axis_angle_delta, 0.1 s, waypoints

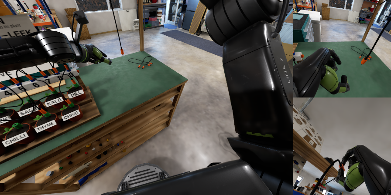R 661 -49 734, 100 0 0, 0 0 100, 2, tips 19 33 107, 20 56 108, 6 44 63, -10 43 56, -22 42 51. L 578 68 264, 32 -65 -69, -91 -40 -4, 20, tips 17 -22 107, 17 -71 108, 7 -44 74, -10 -40 66, -22 -39 59. Base. Camera 99 -14 490, 65 -14 -74, -21 -98 0

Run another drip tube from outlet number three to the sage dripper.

right position: 0.2 -0.3 -0.1; rotation: 0.85 0.51 -0.09 0.1; gripper: 0.1; thumb: 0.0 0.8 -0.5; index: 0.1 -0.9 -0.5; middle: 0.0 0.0 0.0; ring: 0.1 -0.1 0.1; little: 0.1 0.0 0.0
left position: 3.3 -4.4 0.4; rotation: -0.11 -0.99 0.00 7.0; gripper: 2.1; thumb: 0.1 0.0 -0.1; index: 0.0 -0.1 0.0; middle: 0.0 0.0 0.0; ring: 0.0 0.0 0.0; little: 0.0 0.0 0.0
base: 0.0 0.0 0.1
